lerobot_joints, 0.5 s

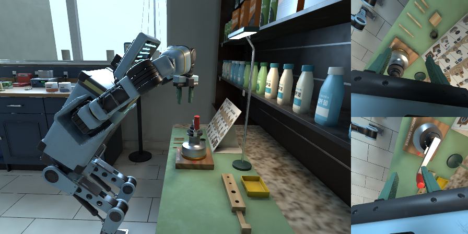R joints 161 22 -94 87 -56 100 -57, 490 -82 359, -2 3 -100, 83 55 0, 50. L joints 149 37 -81 97 113 -109 3, 490 177 332, 0 0 -100, 89 46 0, 74. Torso joints 259. Base. Camera 480 -1055 559, -3 96 -28, 100 4 1
{"right_j1.pos": 161.2, "right_j2.pos": 22.5, "right_j3.pos": -94.3, "right_j4.pos": 86.8, "right_j5.pos": -56.0, "right_j6.pos": 99.7, "right_j7.pos": -56.9, "right_grip.pos": 45, "left_j1.pos": 149.1, "left_j2.pos": 36.7, "left_j3.pos": -80.9, "left_j4.pos": 97.2, "left_j5.pos": 112.7, "left_j6.pos": -109.3, "left_j7.pos": 3.2, "left_grip.pos": 67, "t1.pos": 259.0, "forward.pos": 0.0, "left.pos": 0.0, "turn_left.pos": 0.0}

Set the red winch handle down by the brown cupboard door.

{"right_j1.pos": 157.4, "right_j2.pos": 17.6, "right_j3.pos": -96.5, "right_j4.pos": 82.4, "right_j5.pos": -59.1, "right_j6.pos": 94.9, "right_j7.pos": -39.5, "right_grip.pos": 45, "left_j1.pos": 147.5, "left_j2.pos": 38.3, "left_j3.pos": -84.5, "left_j4.pos": 95.2, "left_j5.pos": 109.2, "left_j6.pos": -106.6, "left_j7.pos": -23.1, "left_grip.pos": 67, "t1.pos": 258.1, "forward.pos": 0.0, "left.pos": 0.0, "turn_left.pos": 0.0}
